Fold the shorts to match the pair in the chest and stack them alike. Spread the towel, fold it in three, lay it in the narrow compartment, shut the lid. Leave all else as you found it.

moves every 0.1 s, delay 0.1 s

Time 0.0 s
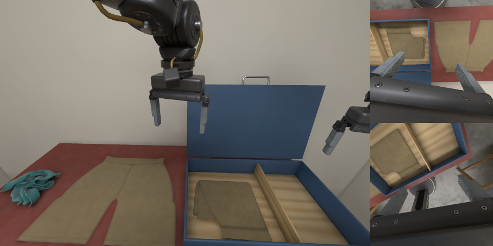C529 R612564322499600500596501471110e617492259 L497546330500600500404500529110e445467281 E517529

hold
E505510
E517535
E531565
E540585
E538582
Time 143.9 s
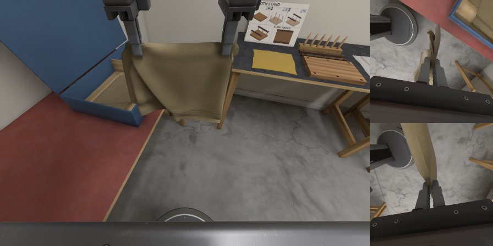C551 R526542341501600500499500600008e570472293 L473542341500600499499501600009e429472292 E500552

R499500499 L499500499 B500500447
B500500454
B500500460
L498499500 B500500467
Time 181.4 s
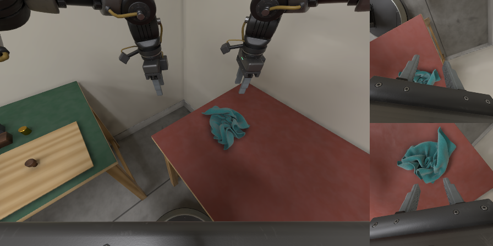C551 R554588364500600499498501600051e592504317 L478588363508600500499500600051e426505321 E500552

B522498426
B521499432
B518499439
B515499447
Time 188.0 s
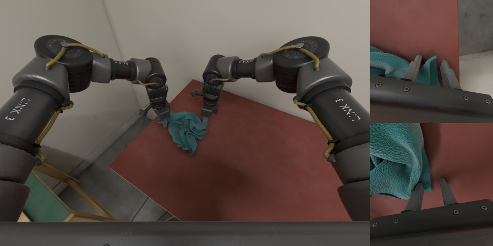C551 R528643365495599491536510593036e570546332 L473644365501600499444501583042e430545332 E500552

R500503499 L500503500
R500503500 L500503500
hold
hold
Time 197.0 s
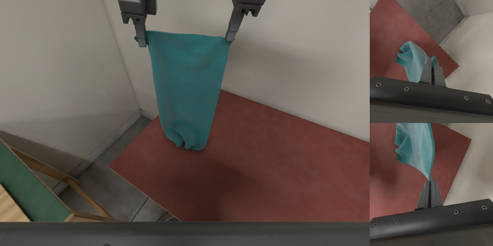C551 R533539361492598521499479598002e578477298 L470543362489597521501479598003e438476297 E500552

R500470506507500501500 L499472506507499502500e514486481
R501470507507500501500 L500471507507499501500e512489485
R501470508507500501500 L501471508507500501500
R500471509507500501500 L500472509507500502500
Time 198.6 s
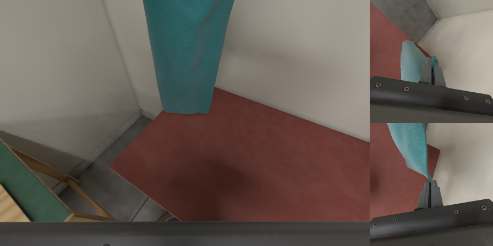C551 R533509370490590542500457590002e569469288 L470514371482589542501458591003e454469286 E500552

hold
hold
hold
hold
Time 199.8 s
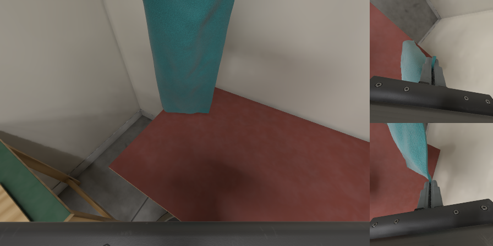C551 R533509370490590542500457590002e570469288 L470514371483589542500458591003e454469286 E500552

R502499499500500501500 L502499500 B500500457
L504499500 B500500444
R504500499 B500500435
R503500499 B500500426
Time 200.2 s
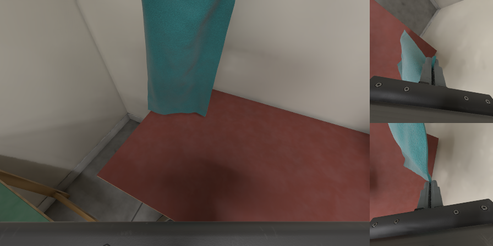C551 R533509370489590542500458591002e570469288 L471514371483589542500458591003e454470286 E500552

L501499499500501500500 B500500422
B500500422
B500500425
B500500429
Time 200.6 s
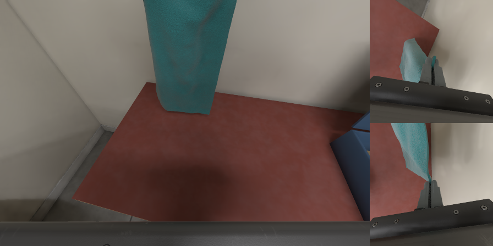C551 R533509370489590542500457590002e570469288 L471514371483589542501458591003e454470286 E500552

L499500500 B500500436
B500500447
L498500500 B500500461
R497500500 B500500476
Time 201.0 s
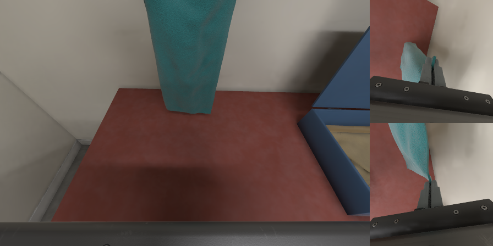C551 R533509370489590542500457590002e570469288 L471514371483589542501458591003e454470286 E500552

L496500499
R496500501 L496500499
hold
L499500500500500500500
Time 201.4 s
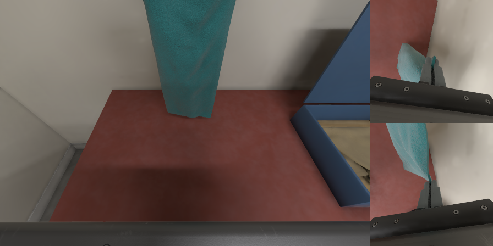C551 R533509370489590542500457591002e570469288 L470514371483589542501458591003e453469286 E500552

hold
hold
hold
hold
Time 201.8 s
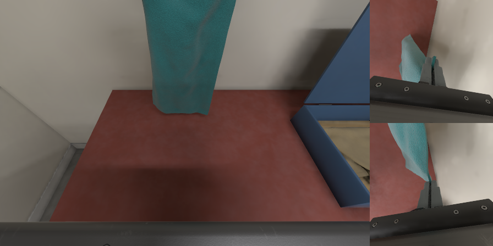C551 R533510370489590542500457590002e570469288 L470514371483589542501458591003e453469286 E500552

hold
hold
hold
hold
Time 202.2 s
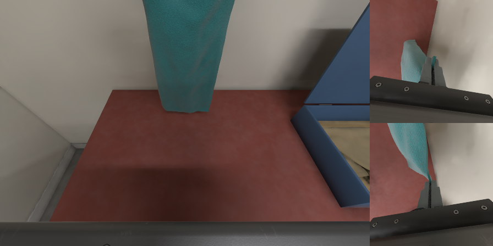C551 R533509370489590542500457590002e570469288 L470514371483589542500458591003e453469286 E500552

hold
hold
hold
hold
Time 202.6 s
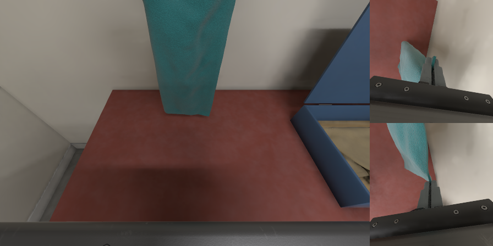C551 R533509370489590542500457590002e570469288 L470514371483589542500458591003e453469286 E500552

hold
hold
hold
hold
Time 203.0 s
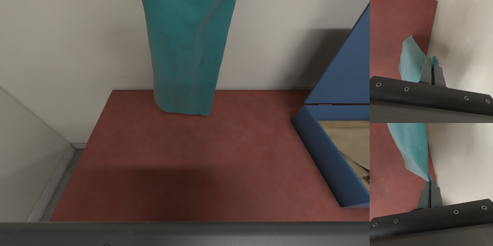C551 R533509370489590542500457590002e570469288 L470514371483589542500458591003e453469286 E500552

hold
hold
hold
hold
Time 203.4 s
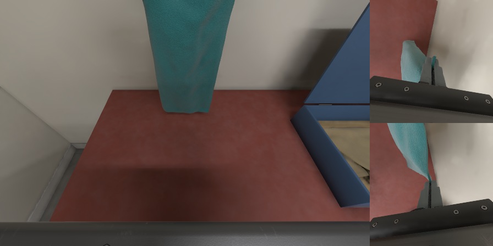C551 R533509370489590542500457590002e570469288 L470514371483589542500458591003e453469286 E500552

hold
hold
hold
hold
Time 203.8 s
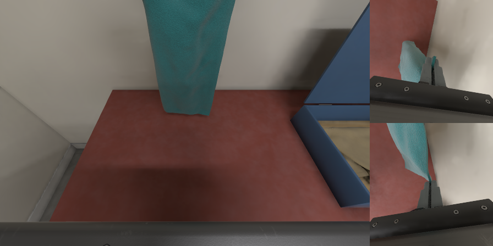C551 R533509370489590542500457590002e570469288 L470514371483589542500458591003e453469286 E500552

hold
hold
hold
hold
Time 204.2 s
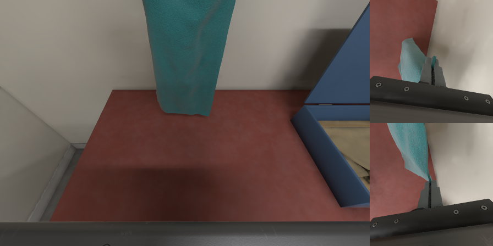C551 R533509370489590542500457590002e570469288 L470514371483589542500458591003e453469286 E500552

hold
hold
hold
hold
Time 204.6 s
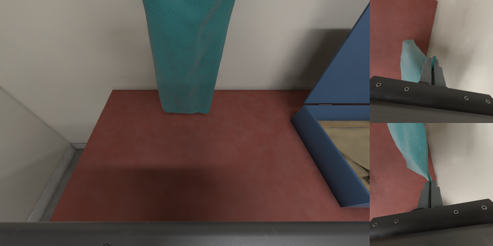C551 R533509370489590542500457590002e570469288 L470514371483589542500458591003e453469286 E500552

hold
hold
hold
hold
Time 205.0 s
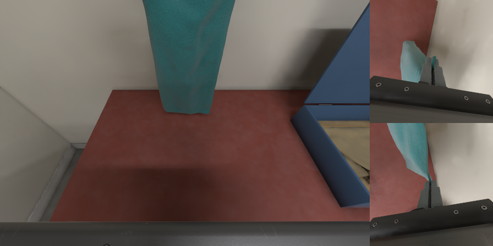C551 R533509370489590542500457590002e570469288 L470514371483589542500458591003e453469286 E500552

hold
hold
hold
hold
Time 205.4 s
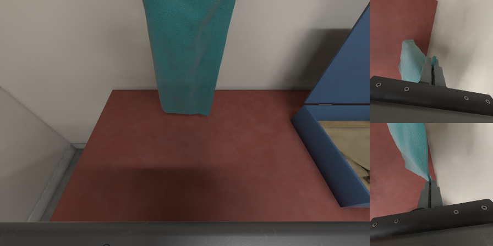C551 R533509370489590542500457590002e570469288 L470514371483589542500458591003e453469286 E500552

hold
hold
hold
hold
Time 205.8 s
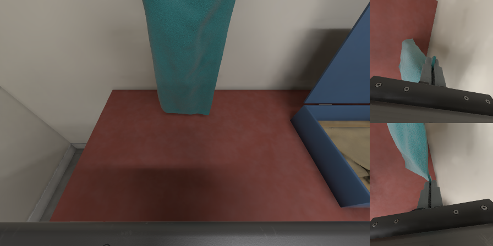C551 R533509370489590542500457590002e570469288 L470514371483589542500458591003e453469286 E500552

hold
hold
hold
hold
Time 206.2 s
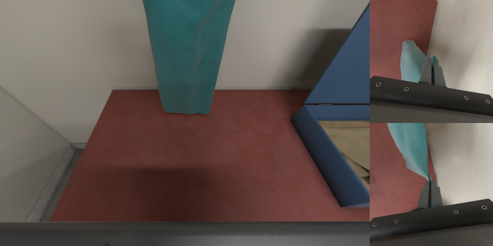C551 R533509370489590542500457590002e570469288 L470514371483589542500458591003e453469286 E500552

hold
hold
hold
hold
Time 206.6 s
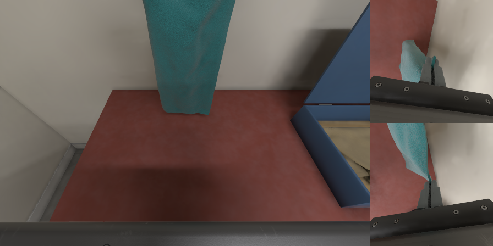C551 R533509370489590542500457590002e570469288 L470514371483589542500458591003e453469286 E500552

hold
hold
hold
R499500501 L499500501
R496500508501500501500 L496500508501500501500
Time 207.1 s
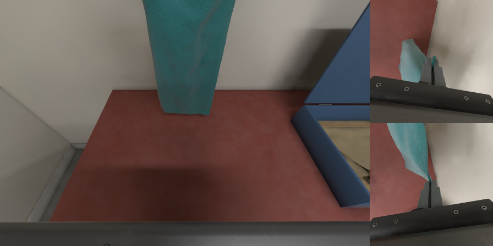C551 R533509370489590542500457590002e570469288 L470514371483589542500458591003e453469286 E500552

R493500516502499502500 L491500516502499502500
R489502525504499503500 L487501525504498504500
R486503531505498503500 L485503530505497505500
R486504530505498504500 L485504529505497505500
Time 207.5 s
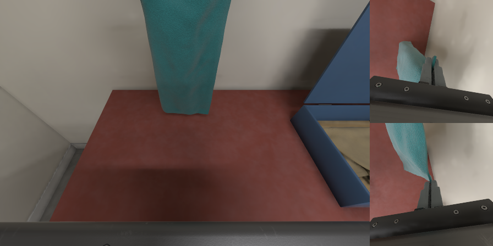C551 R530510377487588545500455589002e566472293 L467514377479587544500455589003e456473291 E500552

R488505526505498504500 L487504525505497505500
R491507519505499504500 L489505518506498505500
R493507513506498503500 L493506513506498505500
R497510507505499503500 L496510507505498505500
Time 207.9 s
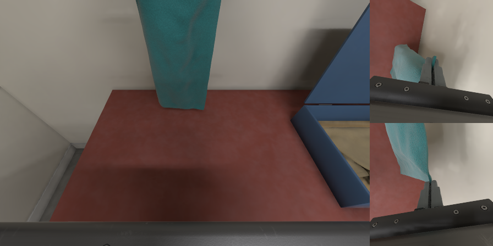C551 R526512386482585550500450586002e567476297 L462516386472583549500449586003e458476294 E500552

R498514502 L499514503503497505500
R500521500502500501500 L500521500502497505500
R500526500 L501526500501497504500
R500527499 L500527499501498503500
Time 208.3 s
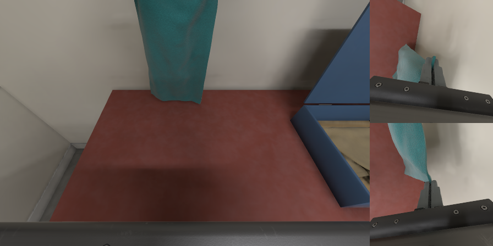C551 R525518387480582553500446584002e574478300 L461522387465579550500446584003e457478296 E500552

R500525497 L500525497501499502500
R500522492501500500500 L499522491
R500519486e518502498 L499520486
R500519481e519500496 L500518481
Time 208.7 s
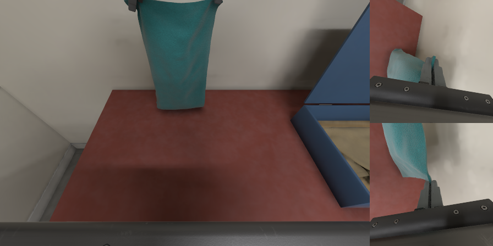C551 R525528386480582554500445584002e581480301 L461532385463578551500445584003e453477297 E500552

R500518478 L500517479
R500518479 L500518479
R500519481 L500519481e490495495
R500519482 L500519482
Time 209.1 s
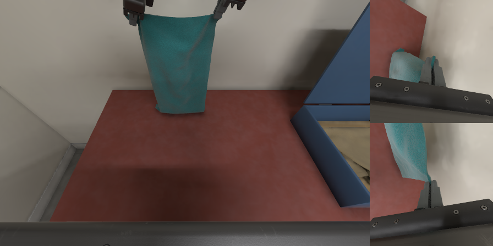C551 R525535378480582554500445583002e587481300 L461539378463578551500445584003e448475296 E500552

R500518482499500500500 L500518482
R500517481 L500518481499500500500
R500518481 L500518481
R500518481 L500518481
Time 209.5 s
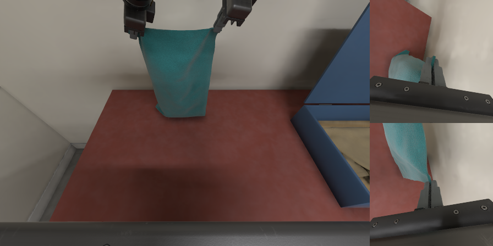C551 R525541371480582553500446584002e591482300 L461546372463578550500446584003e445474295 E500552

R500518482 L500517481
R500518481499499500500 L500517481
R500517481 L500517480
R500517481e506501499 L500517481499500500500
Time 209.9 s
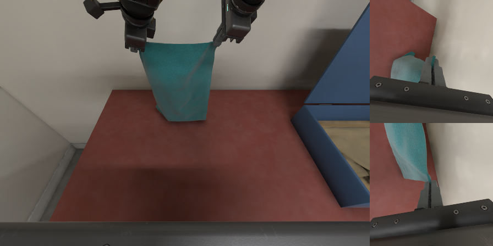C551 R525548364479583553500446584002e594484300 L461552364463578550500446584003e443474295 E500552

R500517481e504500499 L500517481
R500517481e503500499 L500518482
R500517481499500500500 L500518481
R500518481 L500518481499500500500
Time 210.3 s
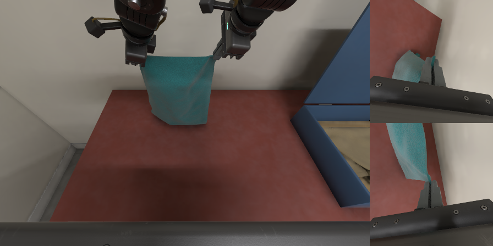C551 R525555357479583552500446584002e595484300 L461559357463579549500447585003e442474296 E500552

R500518481 L500518481e502501500
R500518481499500500500 L500518481
R500518482 L500518481499500500500
R500518482 L500517481
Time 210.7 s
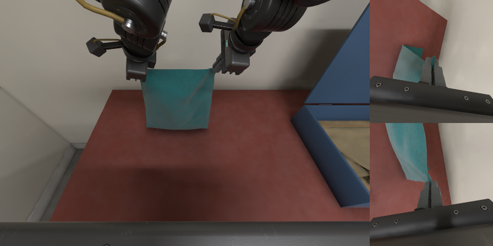C551 R525562350479583551500448585002e596485301 L461566350463579549500447585003e443475296 E500552

R500518482499500501500 L500518481499500500500
R500518481 L500518481499500500500
R500518481498500500500 L500518481
R500518481e492499503 L501518481499500500500
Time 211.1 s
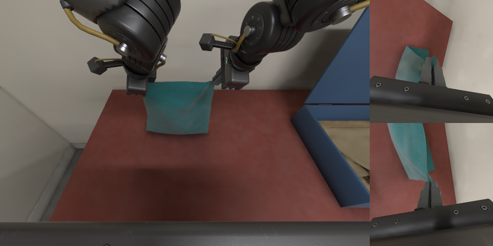C551 R525568344479584550500448586002e595486303 L461572343463580548500449586003e444476298 E500552

R499517481 L500518482
R499515484 L500515485499500500500
R500511488499500500500 L500511489
R501506494 L500506494
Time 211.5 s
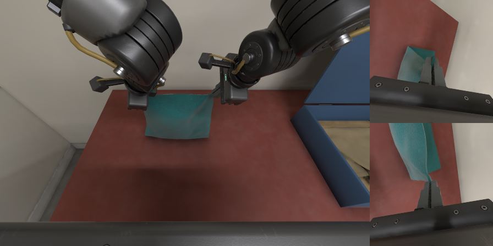C551 R525575337479584550500449586002e592486304 L462579337463580547500449586003e447478300 E500552

hold
L500500499
hold
R499500500
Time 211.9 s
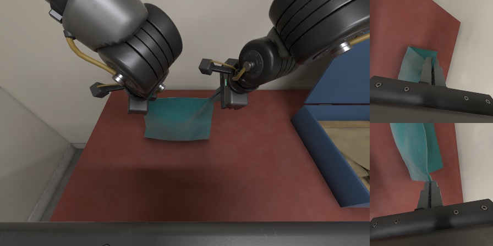C551 R525576336479585549500450587002e592486304 L461580336463580547499450586003e447478300 E500552

hold
hold
hold
hold
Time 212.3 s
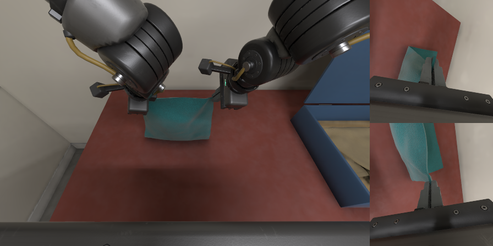C551 R525576336479585549500450587002e592486304 L462580336463580547499450586003e447478300 E500552

hold
hold
hold
hold
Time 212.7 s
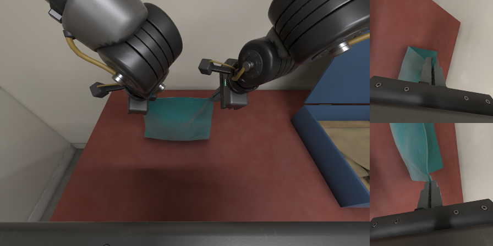C551 R525576336479585549500450587002e592486304 L462580336463580547499450586003e447478300 E500552

hold
hold
R500500501 L500500501 B499500500
R500500502 L500500503 B498500500
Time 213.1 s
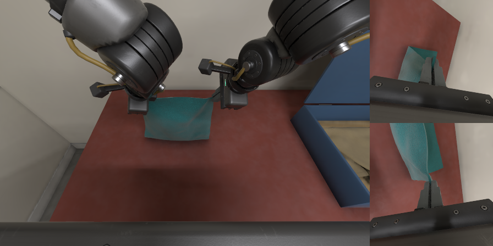C551 R525576336479585549500450587002e592486304 L462580336463580547499450586003e447478300 E500552

R500500504 L500500504 B497500500
R500499504 L500500504 B496500500
R500500505 L500500505 B495500500
R500500506 L500499506 B494500500
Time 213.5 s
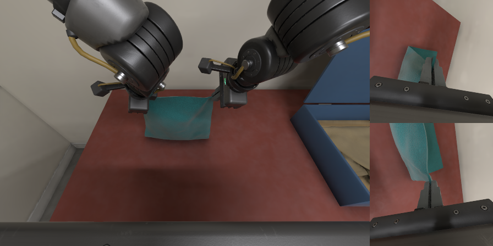C551 R525576338479585549500450587002e593487304 L462580337463580547500450586003e447479300 E500552

R500500507 L500499507 B493500500
R500499509 L500499508 B492500500
R500499509 L500500509e500501501 B491500500
R500500510 L500500510e500501501 B491500500
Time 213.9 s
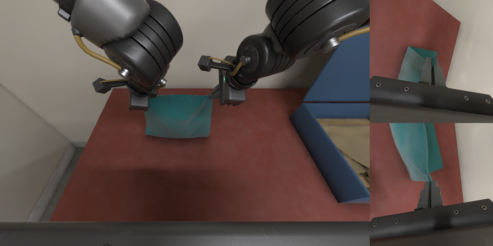C551 R525576341479585549500450587002e593489305 L462580340463580546499450586003e446480301 E500552

R500500511 L500500511 B490500500
R500500512 L500499512 B489500500
R500499513 L500499514 B488500500
R500499514 L500499514 B487500500
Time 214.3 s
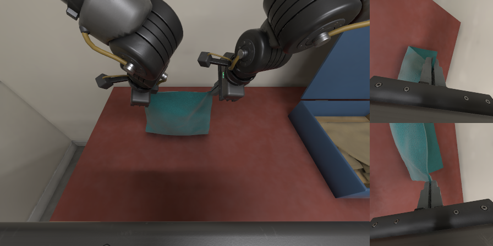C551 R525576345479585549500450587002e594491306 L462580345463580546499450586003e446481302 E500552

R500499514 L500500514 B487500500
R500500515 L500500515 B486500500
R500500516501501500500 L500500516 B485500500
R500500517e499503503 L500500517 B485500500
